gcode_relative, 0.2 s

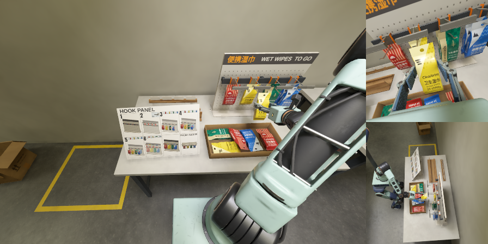R 540 -322 230, 90 0 -44, 0 -100 0, 66. Base. Camera -2 134 715, 66 -1 -75, -2 -100 0

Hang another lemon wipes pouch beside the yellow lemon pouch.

G91 G1 X3.5 Y-0.1 Z-0.6 A0.0 B0.0 C0.0 S64.6
